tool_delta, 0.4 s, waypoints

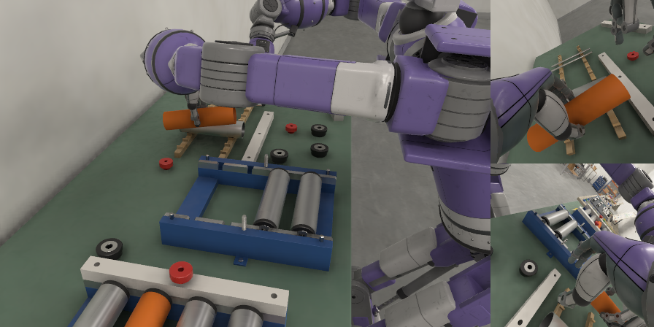R 41 387 991, -14 98 -11, 0 -11 -99, 57, tips 15 11 124, 24 83 126, 6 83 125, -10 40 66. L -113 430 961, 16 99 5, -10 7 -99, 42, tips 16 -18 124, 21 -75 125, 4 -75 125, -13 -75 121. Base. Camera 1345, 0 51 86, 100 -1 0

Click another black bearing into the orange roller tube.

R558540574508514490501t500499500i500500500m500500500r500500500 L489534478521541471485t501476494i500514497m500508498r500503499 B500500500
